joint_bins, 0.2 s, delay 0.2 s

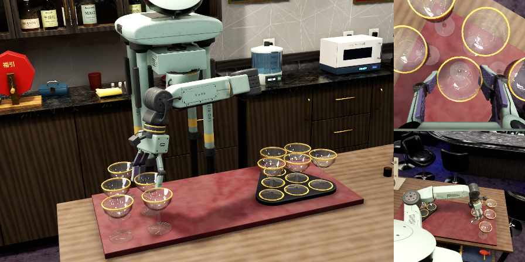R joints -28 106 85 101 76 77 -12, 710 -260 120, 12 -23 -97, -88 -47 0, 83. Torso joints 618. Base. Camera 1957 -476 714, -90 27 -33, 30 95 -5

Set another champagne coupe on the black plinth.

128 130 126 127 126 130 127 165 128 128 128 128
